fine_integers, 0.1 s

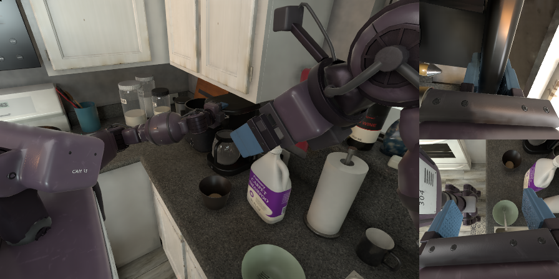R 392 -89 557, 0 73 -68, 98 12 13, 94. L 679 424 341, 93 37 0, 0 0 100, 27. Camera 174 -280 700, 45 73 -51, 85 -53 1
39223,-8913,55715,-15918,-19084,-8281,9400,67859,42450,34090,10066,14825,14779,2693

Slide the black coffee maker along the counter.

38941,-9040,55766,-15909,-19091,-8310,9400,66003,41812,34616,9984,15164,14980,0
